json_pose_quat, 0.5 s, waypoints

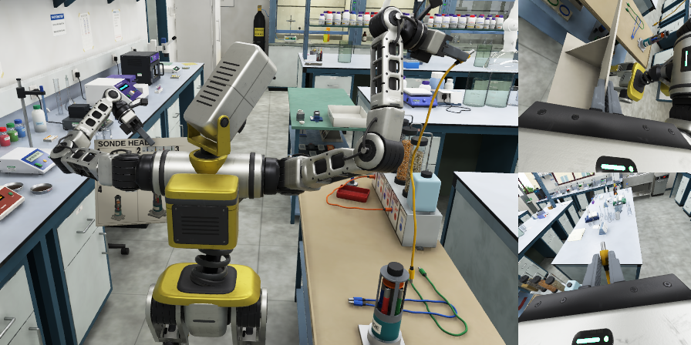R 25 -606 753, 20 -92 -33, -98 -22 0, 15. L 415 259 377, -25 -70 -67, -86 -15 48, 3. Base. Camera -1054 -159 886, 92 2 -38, 3 -100 2
{"right": {"position": [0.025, -0.606, 0.753], "rotation": [0.362, 0.637, -0.510, 0.449], "gripper": 0.015}, "left": {"position": [0.415, 0.259, 0.377], "rotation": [0.393, 0.750, -0.521, 0.104], "gripper": 0.003}, "base": [0.000, 0.000, 0.000]}

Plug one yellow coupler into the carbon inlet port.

{"right": {"position": [0.024, -0.607, 0.753], "gripper": 0.000}, "left": {"position": [0.415, 0.259, 0.378], "rotation": [0.396, 0.750, -0.520, 0.103], "gripper": 0.000}, "base": [0.049, 0.000, -0.002]}
